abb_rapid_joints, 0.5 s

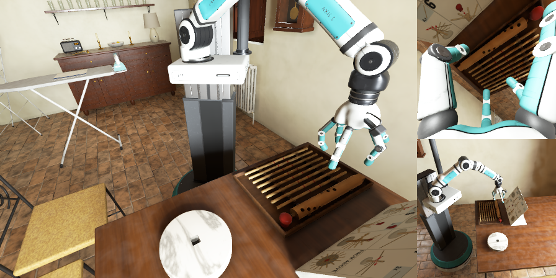R joints -56 51 78 -1 49 -163, 424 540 216, 3 2 -100, -77 -64 -4, 96, tips 0 -62 147, 113 -37 129, 31 43 147, -31 43 147, -113 -37 129. Torso joints 785. Base. Camera 972 286 589, -80 -23 -55, -24 97 -7
MoveAbsJ [-56.1,51.2,77.8,-0.7,48.8,-163.3], vmax, fine, tool0;
g_MoveTo 96.1;
Set_thumb [0.0,-61.5,147.0];
Set_index [112.6,-36.8,128.8];
Set_middle [31.1,43.0,147.0];
Set_ring [-31.5,43.3,147.0];
Set_little [-112.7,-36.8,128.8];
Set_torso [784.8];
Set_base [0.0,0.0,0.0];

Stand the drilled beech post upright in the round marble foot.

MoveAbsJ [-56.1,51.4,77.5,-0.7,48.9,-163.3], vmax, fine, tool0;
g_MoveTo 63.5;
Set_thumb [0.0,-43.5,147.0];
Set_index [112.7,-36.9,128.7];
Set_middle [21.6,29.4,147.1];
Set_ring [-21.4,29.4,147.1];
Set_little [-112.7,-36.8,128.7];
Set_torso [743.3];
Set_base [0.0,0.3,0.0];
